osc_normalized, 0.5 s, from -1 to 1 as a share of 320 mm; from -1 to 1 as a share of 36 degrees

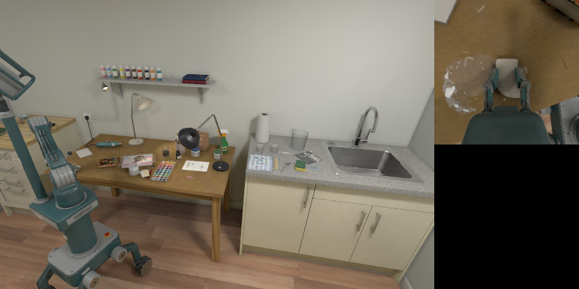R 304 411 776, 73 -2 -68, -2 -100 1, 29. Base. Camera -539 -1288 1806, 78 41 -47, 47 -88 1

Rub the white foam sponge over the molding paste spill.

[-0.050, 0.032, 0.002, 0.000, 0.000, 0.000, 0.18, 0.000, 0.000, 0.000]
